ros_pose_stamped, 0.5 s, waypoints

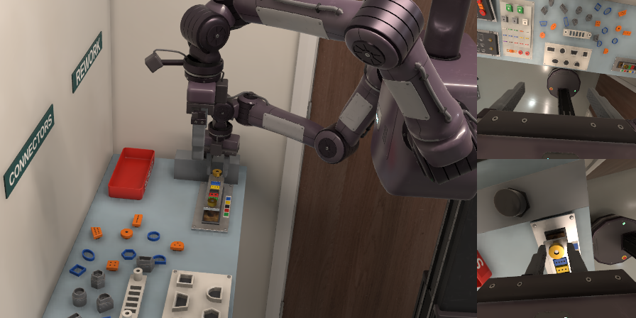R 472 -454 76, 0 0 -100, -98 19 0, 36. L 508 154 522, 0 0 -100, 0 -100 0, 110. Base. Camera 470 1276 1138, -3 -86 -51, -100 -1 7
right_pose: {position: {x: 0.4723, y: -0.4541, z: 0.0765}, orientation: {x: -0.636, y: 0.772, z: 0.001, w: 0.003}}
right_gripper: {position: 0.0360}
left_pose: {position: {x: 0.5077, y: 0.1543, z: 0.5218}, orientation: {x: -1.000, y: 0.001, z: 0.000, w: 0.000}}
left_gripper: {position: 0.1100}
base: {forward: 0.0000, left: 0.0000, turn_left: 0.000}

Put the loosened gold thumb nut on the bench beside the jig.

right_pose: {position: {x: 0.4723, y: -0.4537, z: 0.0768}, orientation: {x: -0.139, y: 0.990, z: 0.001, w: 0.000}}
left_pose: {position: {x: 0.5077, y: 0.1540, z: 0.5218}, orientation: {x: -1.000, y: 0.001, z: 0.000, w: 0.000}}
base: {forward: -0.0002, left: 0.0001, turn_left: 0.000}
